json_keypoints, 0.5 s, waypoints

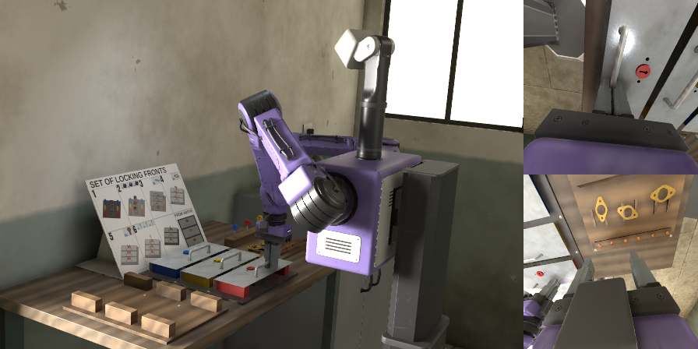R 451 -314 158, 0 0 -100, -4 -100 0, 66. L 338 -72 52, 0 0 -100, 100 -3 0, 8. Base. Camera -502 1572 667, 47 -86 -19, -87 -48 6
{"right": {"points": [450.8, -314.4, 278.1, 452.5, -271.3, 158.1, 448.9, -357.5, 158.1]}, "left": {"points": [337.7, -72.0, 171.5, 352.1, -72.4, 51.6, 324.4, -71.6, 51.5]}, "base": [0.0, 0.0, 0.000]}

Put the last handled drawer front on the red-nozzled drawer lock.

{"right": {"points": [450.4, -314.5, 278.2, 452.1, -271.4, 158.2, 448.4, -357.6, 158.3]}, "left": {"points": [337.9, -72.6, 168.0, 366.3, -73.4, 48.2, 310.6, -71.7, 47.9]}}
